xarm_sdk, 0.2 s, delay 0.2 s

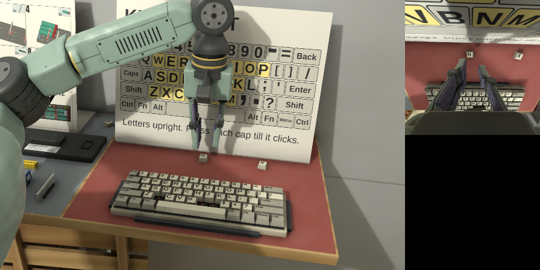R 598 -370 69, 3 -1 -100, -19 -98 0, 24. Camera -89 -306 474, 86 -7 -50, -6 -100 4
arm.set_servo_cartesian([598.0, -370.3, 68.6, 179.8, -1.6, -10.8])
arm.set_gripper_position(170)

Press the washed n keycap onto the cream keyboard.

arm.set_servo_cartesian([619.4, -361.6, 61.7, 180.0, -2.3, -10.8])
